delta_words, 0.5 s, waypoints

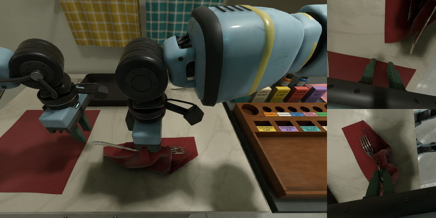R -25 311 185, 2 100 0, -3 0 -100, 8. L -226 329 234, -2 100 -1, 0 -1 -100, 28. Base. Head 0 45. Camera 1207, 0 71 71, 100 0 0

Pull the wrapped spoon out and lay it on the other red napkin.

R right 29 down 27 near 2 tipaway 0 close 3 L right 29 down 23 near 12 close 15 B500500500
